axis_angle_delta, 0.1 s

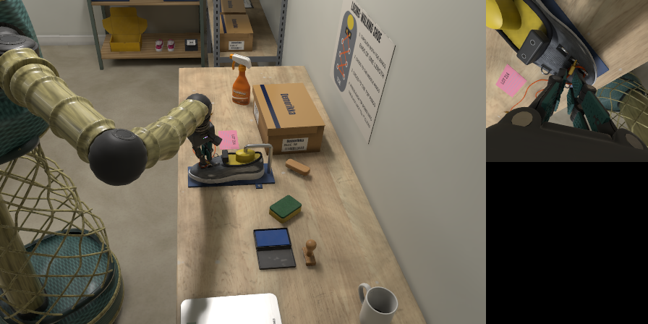R 517 -459 99, 18 14 -97, -98 12 -16, 13. Base. Camera -181 -1414 1032, 53 57 -63, 75 -66 4

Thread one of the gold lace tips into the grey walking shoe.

position: 0.1 0.0 -0.3; rotation: -0.20 -0.88 -0.42 0.1
base: 0.0 0.0 0.0
